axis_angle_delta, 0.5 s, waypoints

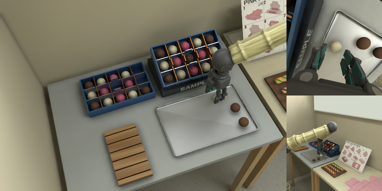R 636 -325 925, 0 0 -100, -95 30 0, 52. Base. Camera 289 387 2100, 41 -35 -84, -72 -69 -6

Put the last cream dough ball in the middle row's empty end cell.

position: 0.0 -0.1 -3.4
